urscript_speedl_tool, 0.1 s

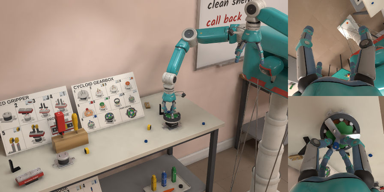R 139 1048 1860, 1 100 0, -75 1 -66, 30, tips 0 -22 123, 22 0 123, 0 21 123, -21 0 123. L 453 544 1433, 0 100 0, -53 0 85, 126, tips 0 73 123, 73 0 123, 0 -73 123, -73 0 123. Base. Camera 1151, -1 45 89, 100 1 0

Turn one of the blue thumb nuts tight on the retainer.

speedl(in_tool([0.000, -0.004, 0.005, 0.00, 0.00, 0.00]), a=5) # right
rq_move(194) # right
set_thumb([0.000, 0.000, 0.000]) # right
set_index([0.000, 0.000, 0.000]) # right
set_middle([0.000, 0.000, 0.000]) # right
set_ring([0.000, 0.000, 0.000]) # right
speedl(in_tool([0.000, 0.000, 0.000, 0.00, 0.00, 0.00]), a=5) # left
rq_move(0) # left
set_thumb([0.000, 0.000, 0.000]) # left
set_index([0.000, 0.000, 0.000]) # left
set_middle([0.000, 0.000, 0.000]) # left
set_ring([0.000, 0.000, 0.000]) # left
set_base([0.000, 0.000, 0.00])
